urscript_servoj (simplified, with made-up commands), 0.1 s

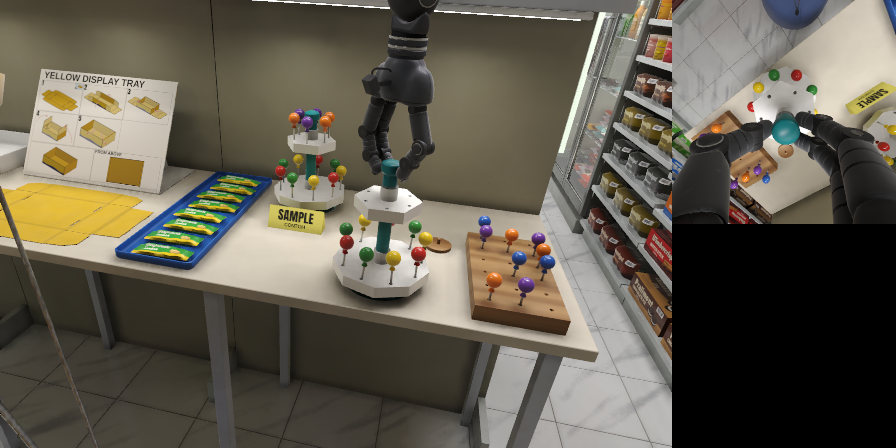R joints 72 111 -93 128 -71 -7 79, 304 -679 207, 1 0 -100, 89 46 1, 25, tips 0 -25 176, 15 24 178, -15 23 178. Torso joints 889. Base. Camera -384 -432 464, 87 -19 -46, -19 -98 5
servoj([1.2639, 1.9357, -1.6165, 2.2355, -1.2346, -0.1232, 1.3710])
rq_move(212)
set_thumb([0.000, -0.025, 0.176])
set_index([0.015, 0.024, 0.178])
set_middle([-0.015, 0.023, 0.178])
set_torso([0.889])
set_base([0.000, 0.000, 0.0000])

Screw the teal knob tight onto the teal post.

servoj([1.2887, 1.9329, -1.6447, 2.2333, -1.2369, -0.1342, 1.7875])
rq_move(237)
set_thumb([0.000, -0.013, 0.172])
set_index([0.015, 0.013, 0.175])
set_middle([-0.015, 0.013, 0.175])
set_torso([0.893])
set_base([0.000, 0.000, -0.0001])
